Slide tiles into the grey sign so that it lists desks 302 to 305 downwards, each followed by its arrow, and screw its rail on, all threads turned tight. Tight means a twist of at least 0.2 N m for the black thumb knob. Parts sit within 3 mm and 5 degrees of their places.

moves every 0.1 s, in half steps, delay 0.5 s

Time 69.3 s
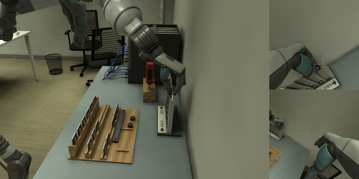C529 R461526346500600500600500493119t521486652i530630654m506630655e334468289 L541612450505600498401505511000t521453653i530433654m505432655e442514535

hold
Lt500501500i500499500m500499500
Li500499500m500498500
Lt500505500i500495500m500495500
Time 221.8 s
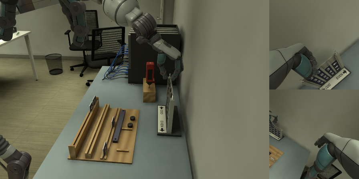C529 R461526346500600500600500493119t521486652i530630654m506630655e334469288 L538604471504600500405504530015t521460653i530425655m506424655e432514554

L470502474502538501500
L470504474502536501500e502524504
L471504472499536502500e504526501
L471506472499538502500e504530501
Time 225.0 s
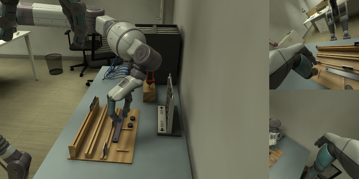C529 R461526346500600500600500493119t521486652i530630654m506630655e334469288 L486627423501600499582500557015t521460653i530425655m506424655e447551524

L471522472503536500500
L471526472503536500500
L473532476500534500500
L478536479500528500500e500512458
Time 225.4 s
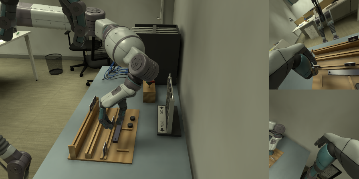C529 R461526346500600500600500493119t521486652i530630654m506630655e335469288 L479632416500600499596500527015t521460653i530425655m506424655e450553511

L485536487501518498500
L495530494
L497522500500502500500
hold
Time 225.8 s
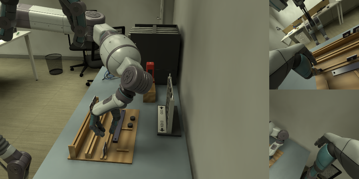C529 R461526346500600500600500493119t521486652i530630654m506630655e335468288 L473637411500600500600500504015t521460653i530425655m506424655e450555503

hold
hold
hold
L501506498
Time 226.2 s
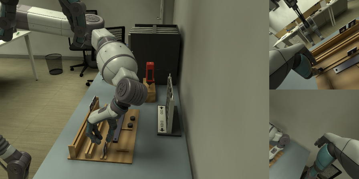C529 R461526346500600500600500493119t521486652i530630654m506630655e335468288 L471644409500600500600500492015t521460653i530425655m506424655e450559496

L501514498
L498528499
L498536499
L498534499e499514492
L500524500t500497500i500503500m499502500
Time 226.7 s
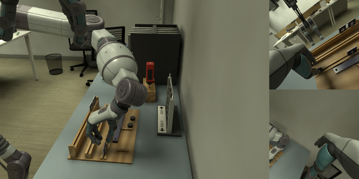C529 R461526346500600500600500493119t521486652i530630654m506630655e334468288 L471644409500600500600500492015t521460653i530425655m506424655e450559496

L500512500t500493500i500506500m499506500
L500506500
Lt500494500i500506500m500506500
Lt500495500i500506500m500506500
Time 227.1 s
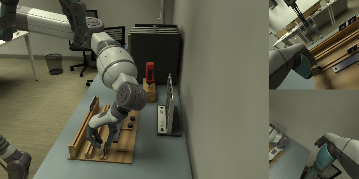C529 R461526346500600500600500493119t521486652i530630654m506630655e334468288 L470650409500600500600500493015t521460653i530425655m506424655e449563495

Lt500497499i500503499m501502499
Lt501491496i499505497m501502498
L500500500t502485494i499507496m501503497
L500492500t502485495i499509497
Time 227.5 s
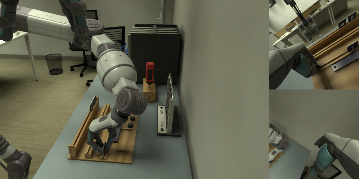C529 R461526346500600500600500493119t521486652i530630654m506630655e334468288 L471653409500600500600500493004t521454654i530430655m505430655e449563494

L500480500i500509497m500505498
L505462503500494500500t501487496
L511452508500486500500e504472522
L520452514500476500500e504472532
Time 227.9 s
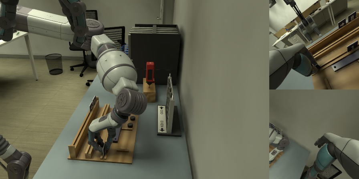C529 R461526346500600500600500493119t521486652i530630654m506630655e334469288 L471653409500600500600500493001t521453653i530432655m506431655e449563494

L525458520499468502500e502480543
L530466523499464502500
L532468525499462502500
L530472523497462500500
